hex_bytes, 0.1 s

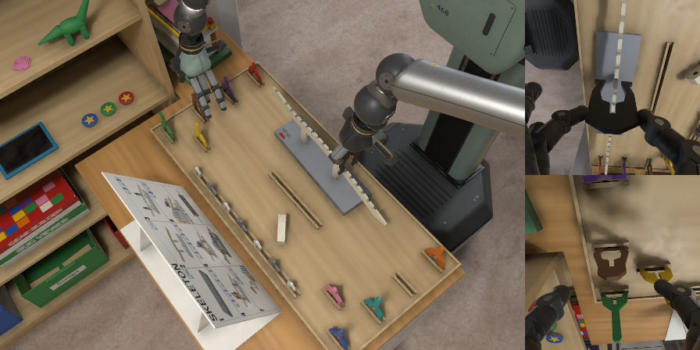R -241 1132 861, -13 98 -13, 62 -2 -79, 88, tips 0 -54 145, 23 103 129, 0 52 147, -23 103 129. L 146 1053 616, -8 98 15, -82 2 -58, 48, tips 0 34 145, 23 -78 144, 0 -32 146, -23 -79 144. Base. Camera 1258, -5 88 47, 100 5 0

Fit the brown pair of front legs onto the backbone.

8008008008008008004D980080080080080080080080080080080080080A812823800800800BB8800800800800800800800800800800800800800800800
